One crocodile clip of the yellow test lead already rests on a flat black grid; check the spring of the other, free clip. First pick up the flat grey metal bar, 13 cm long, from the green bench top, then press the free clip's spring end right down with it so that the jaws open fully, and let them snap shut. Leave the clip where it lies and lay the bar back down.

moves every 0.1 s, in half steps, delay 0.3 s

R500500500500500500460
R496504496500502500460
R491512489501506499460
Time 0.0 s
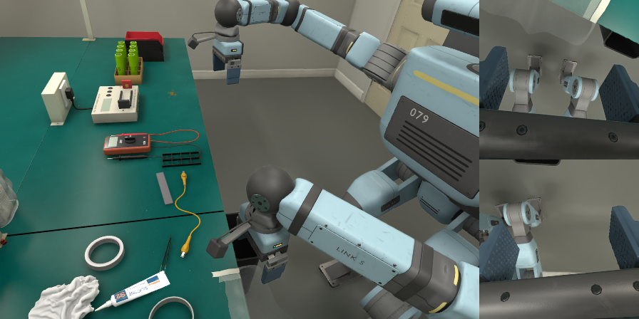C538 R497595474500600500456500590094e551563557 L520628337500600500456500590094e608595291

R482524478503512497500
R469538466501520496500
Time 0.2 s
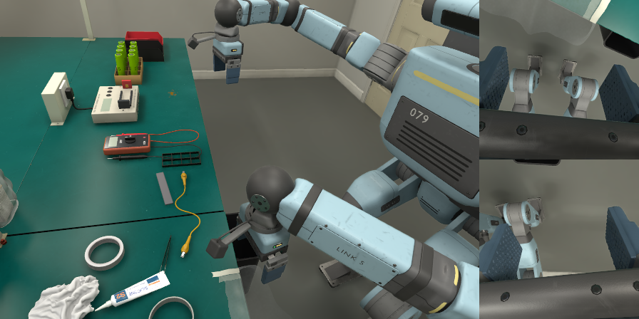C538 R497595474500600500456500590077e551563557 L520628337500600500456500590094e608595291

R457552455501530493500
R452564446502542491500
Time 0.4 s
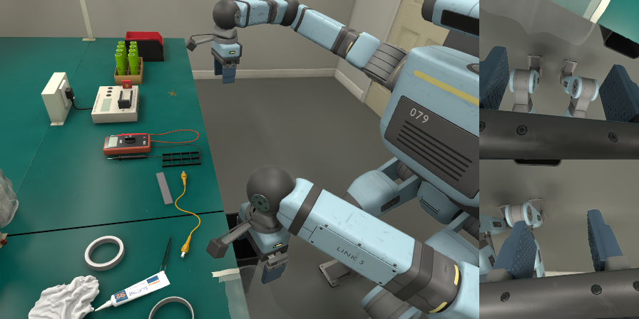C538 R496597472501600501459500591052e550563556 L520628337500600500456500590094e608595291

R449566440502554489500e450496427
R448564439499562486500
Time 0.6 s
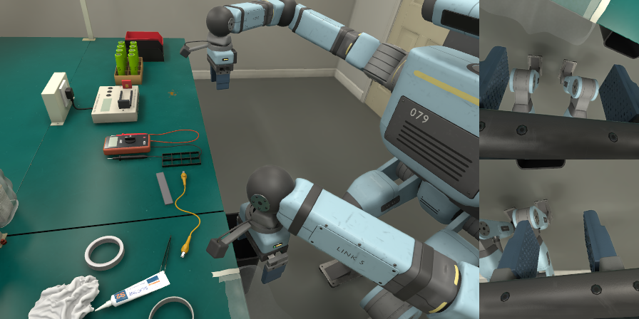C538 R492602468503600501467500595048e547562553 L520628337500600500456500590094e608595291

R448562442498566485500
R451562444498570485500
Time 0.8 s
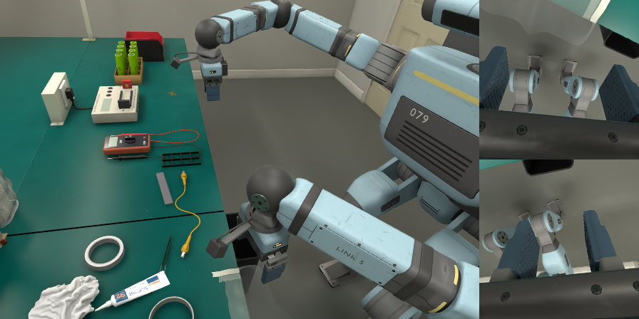C538 R487609462507600501484500599048e541562546 L520628337500600500456500590094e608595291

R449560446495570485500
R451558447492570488500e472526445
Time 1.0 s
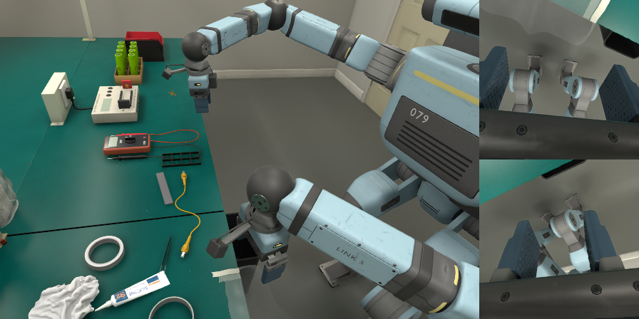C538 R481616455513599499509500600048e536562538 L520628337500600500456500590094e608595291

R448560447491568489500e475526445
R445564447488566489500
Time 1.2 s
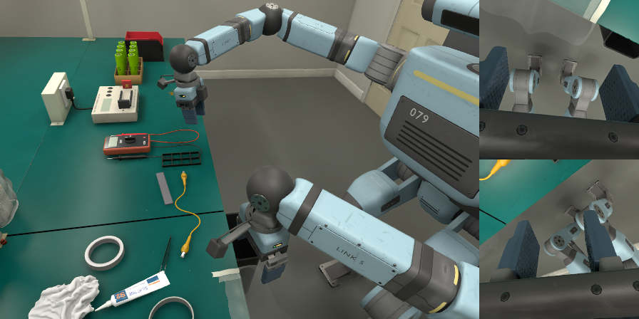C538 R475623449518598494535499594048e532565530 L520628337500600500456500590094e608595291

R442572447488562489500
R444576449490554493500
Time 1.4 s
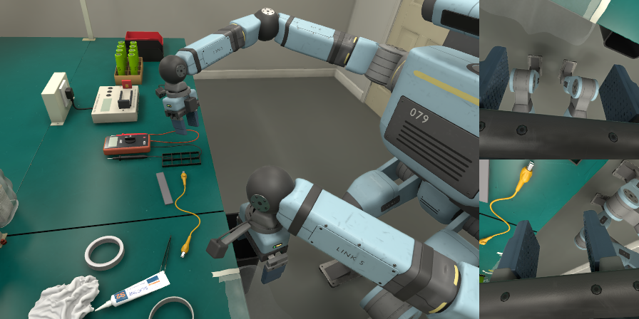C538 R470629443520597486558500582048e529568524 L520628337500600500456500590094e608595291

R448572453491542498500
R457564461493532499500
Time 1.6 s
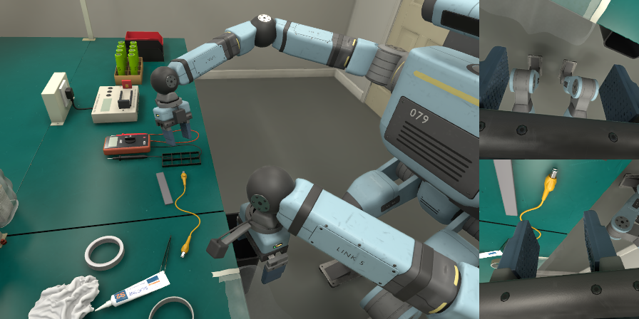C538 R464636438520595477576500565048e526572518 L520628337500600500456500590094e608595291

R469548472496520499500
R481532482497510500500
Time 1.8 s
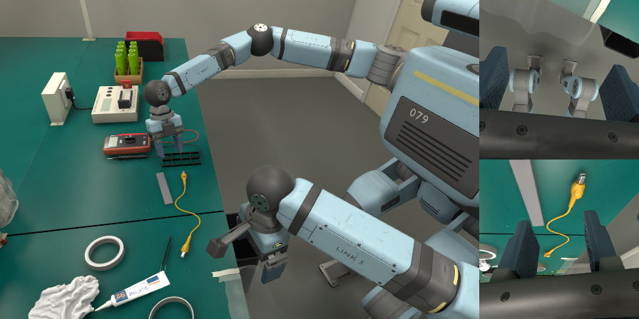C538 R456647431517594469588499547048e523580508 L520628337500600500456500590094e608595291

R490516493
R496506499
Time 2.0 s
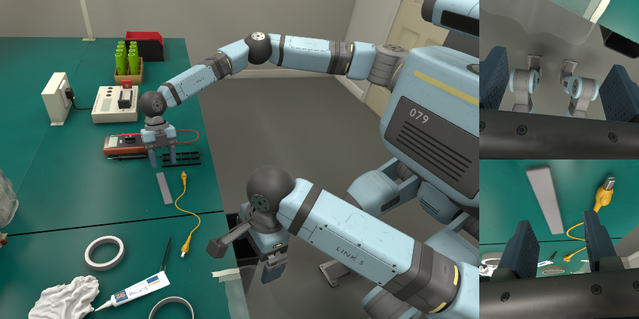C538 R453652428515593467591499541048e522582505 L520628337500600500456500590094e608595291

hold
R500500500
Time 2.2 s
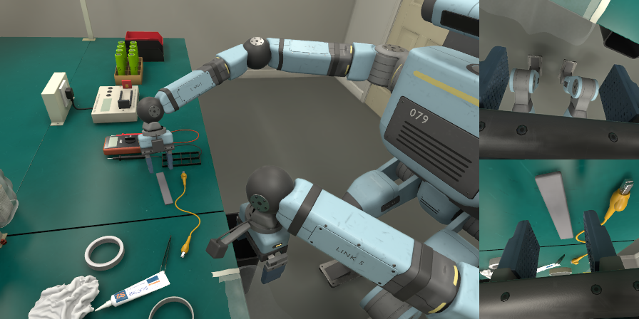C538 R452654427515593466592500538048e522585502 L520628337500600500456500590094e608595291

hold
R500506500
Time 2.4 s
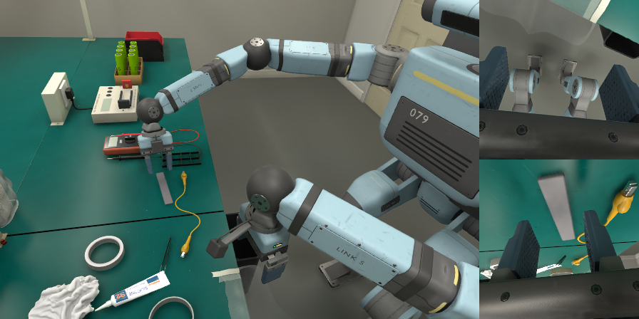C538 R451655427514593466592500538048e522586501 L520628337500600500456500590094e608595291

R500514500
R500528500
R501538501
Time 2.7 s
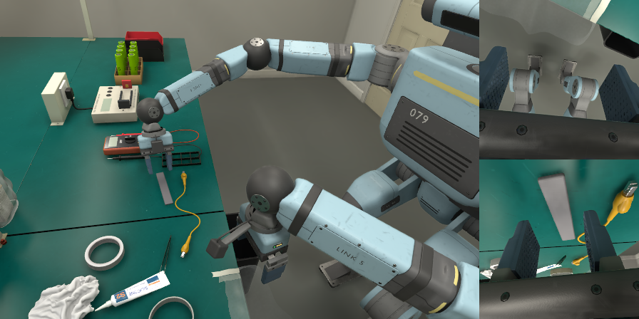C538 R451655427514593466592500538048e522586501 L520628337500600500456500590094e608595291

R501536501
R500526500e500508492
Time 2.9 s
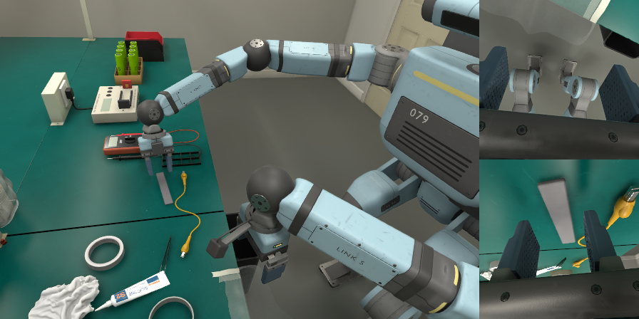C538 R451657427514593466592500538048e522586501 L520628337500600500456500590094e608595291

R499512499
R501508499
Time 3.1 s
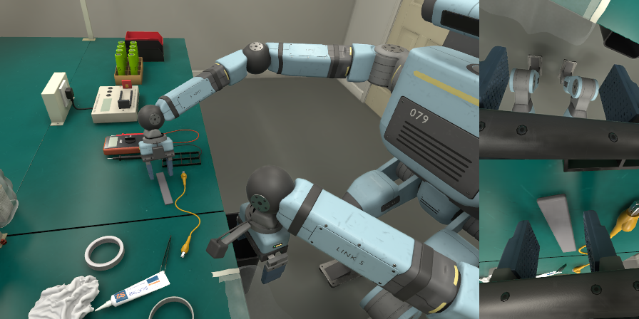C538 R452662427514593466592500538048e522589500 L520628337500600500456500590094e608595291

hold
hold
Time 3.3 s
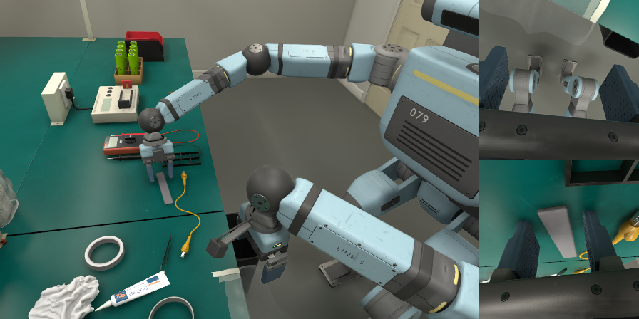C538 R452663427514593466592500538048e522590499 L520627337500600500456500590094e608595291

R501508499500500500460
R501508499500500500460
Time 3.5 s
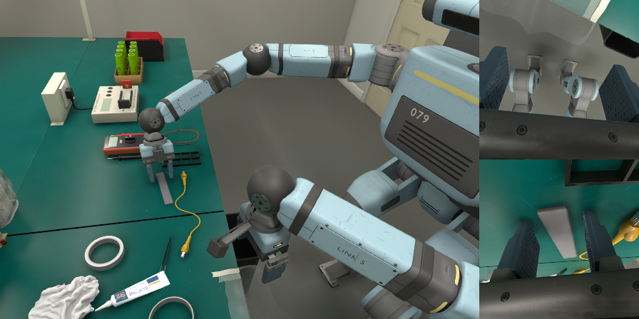C538 R452663427514593466592500538048e522589499 L520628337500600500456500590094e608595291

R501508499499500499460
R501508499499500499461
hold
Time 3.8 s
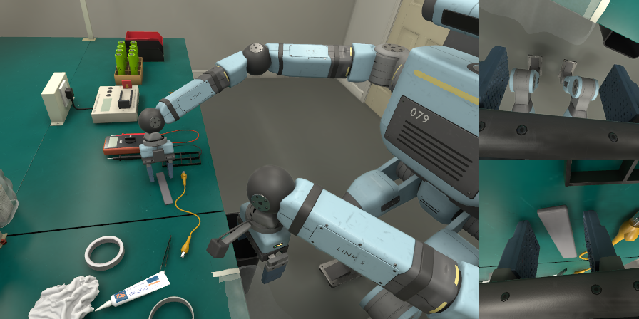C538 R452663427514593466592500538048e522589499 L520628337500600500456500590094e608595291

hold
hold
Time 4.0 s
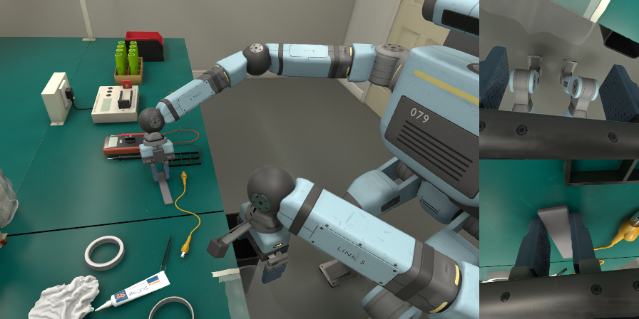C538 R452663427514593465592500538023e522589499 L520628337500600500456500590094e608595291

R500506500
R500502500
R500494497
R503484494
R509470481500496500500
R517458467499490501500
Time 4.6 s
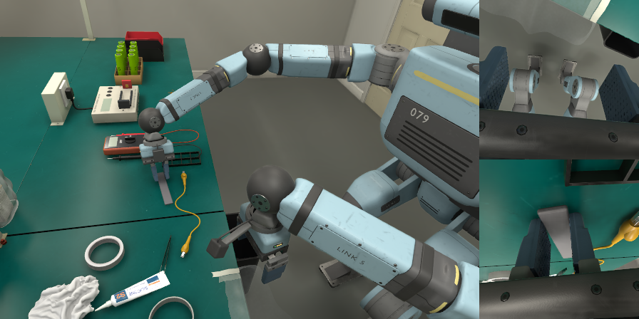C538 R452663427514593465592500538023e522589499 L520628337500600500456500590094e608595291

R527458444499482501500
R538462426500474500500
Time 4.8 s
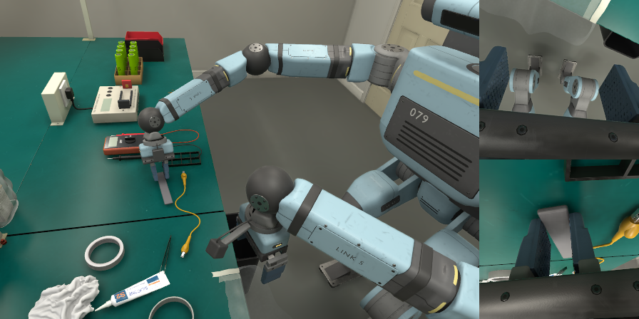C538 R452662426515593465592500538023e522589499 L520628337500600500456500590094e608595291

R543472414500464500500
R545480412499456501500e495492431
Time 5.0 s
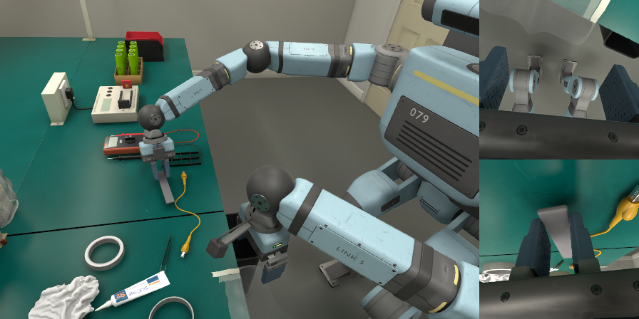C538 R454657423515593466591500541023e521586499 L520628337500600500456500590094e608595291

R547490413497450503500
R547494413497446503500
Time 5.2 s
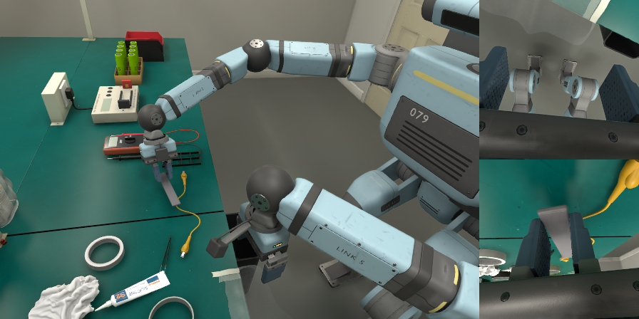C538 R458653415518593467587501550023e521585495 L520628337500600500456500590094e608595291

R547498410497448500500
R545502409497456500500
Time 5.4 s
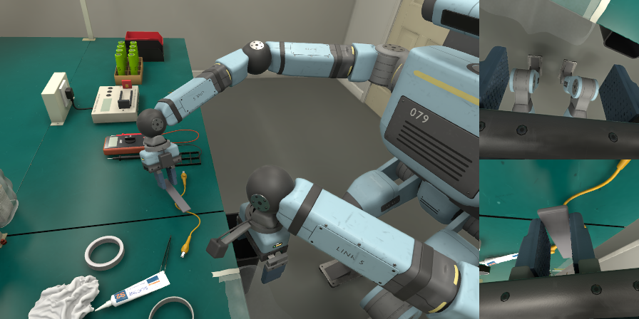C538 R463651405523593471577501564023e521584487 L520628337500600500456500590094e608595291

R540508417499466501500
R535510429499474501500
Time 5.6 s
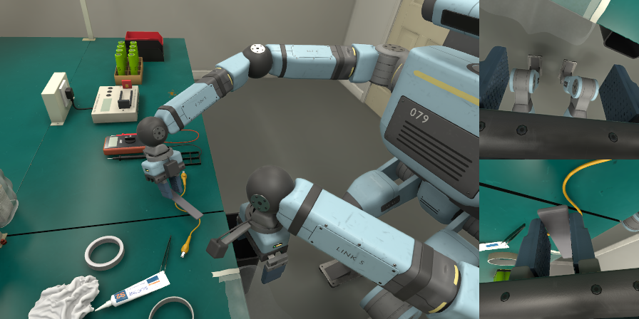C538 R468650395528593475562503578023e521585479 L520628337500600500456500590094e608595291

R525510449499484501500
R516510468499492501500
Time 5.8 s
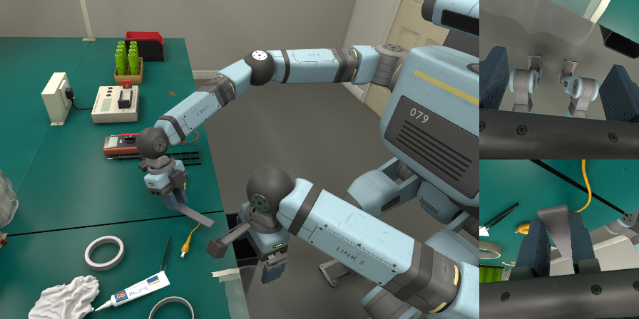C538 R474651383532593480545504589023e523587465 L520628337500600500456500590094e608595291

R508508485500496500500
R503504494
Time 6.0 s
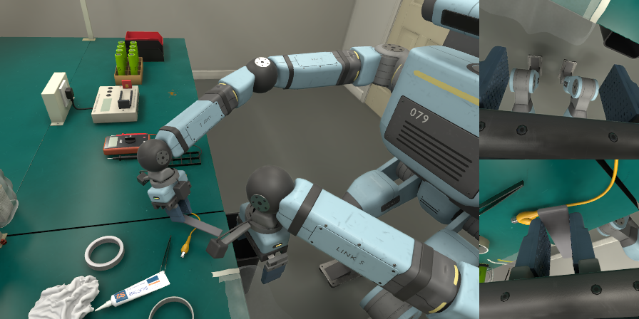C538 R477651377533593482538504592023e524588461 L520628337500600500456500590094e608595291

hold
hold
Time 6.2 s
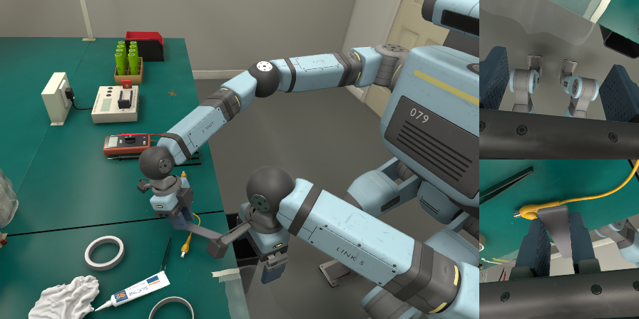C538 R478653374533593483535504594023e525589457 L520628337500600500456500590094e608595291

R501500499
R508502483500498500500
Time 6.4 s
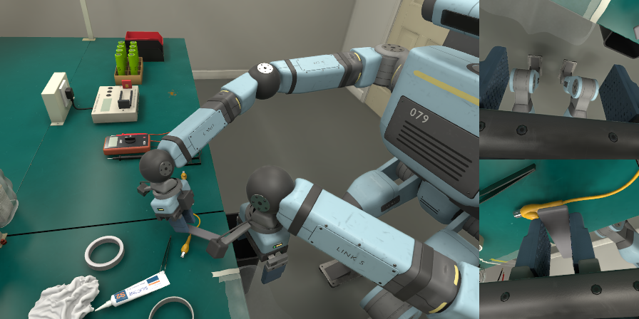C538 R479653373534593484534504594023e525589456 L520628337500600500456500590094e608595291

R514504467500496500500
R515508462
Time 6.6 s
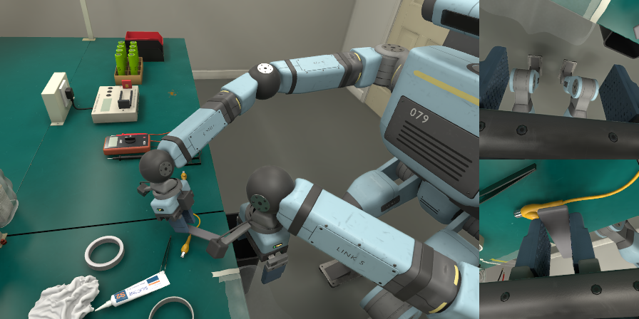C538 R479653373534593484534504594023e525589456 L520628337500600500456500590094e608595291

R511510467
R507514477
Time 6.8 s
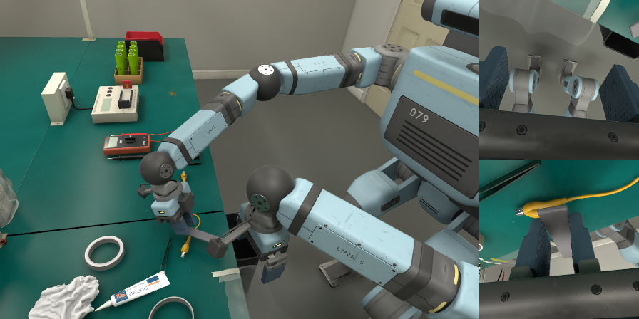C538 R480654370534593484533504594023e526589455 L520628337500600500456500590094e608595291

R506516487
R504520496
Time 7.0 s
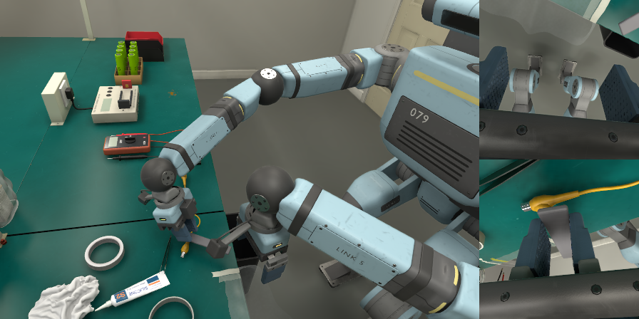C538 R481655366534593485532504594023e527591450 L520628337500600500456500590094e608595291

R504522501
R503524506
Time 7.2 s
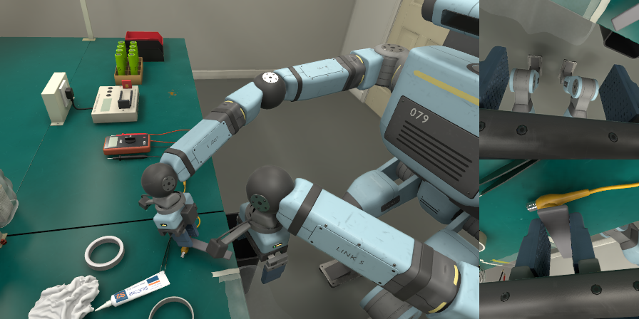C538 R482656364534593484532504594023e528592447 L520628337500600500456500590094e608595291

R505528507
R505534507
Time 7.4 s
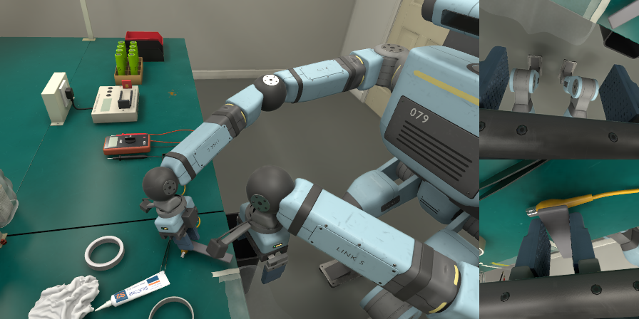C538 R483658364534593484532504595023e529593446 L520628337500600500456500590094e608595291

R505540507
R505540507
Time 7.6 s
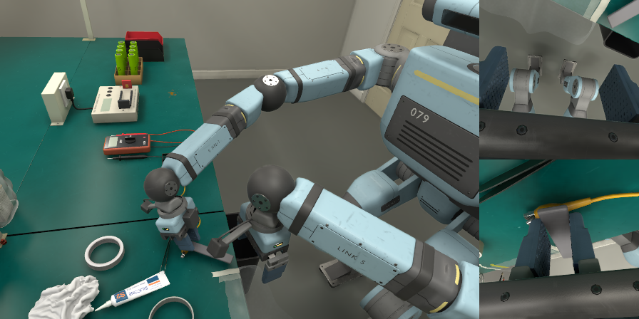C538 R483659364533593484533505594023e529594447 L520627337500600500456500590094e608595291

hold
hold
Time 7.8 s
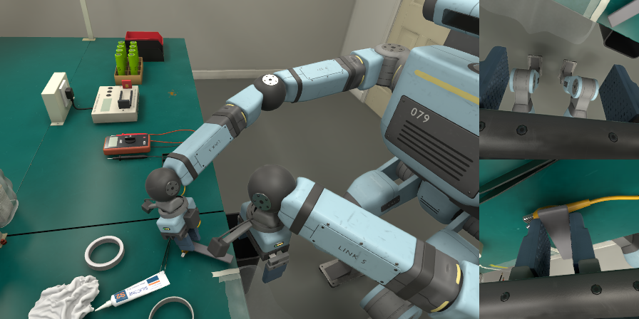C538 R483660365533593483533506594023e528594448 L521627337500600500456500590094e608595291

hold
hold
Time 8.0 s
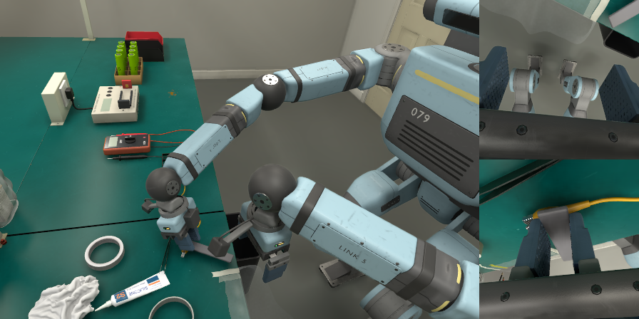C538 R483660365532593482533507594023e528594448 L521627337500600500456500590094e608595291

hold
R506502505504498496500e497490503
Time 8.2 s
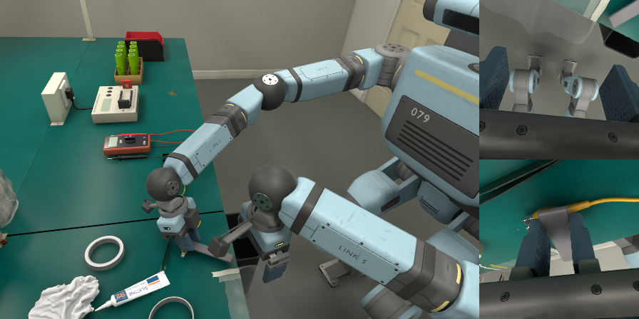C538 R483660365532593482533507594023e528594449 L521627337500600500456500590094e608595291

R503468511e489466512
R486452536503504497500e484462545
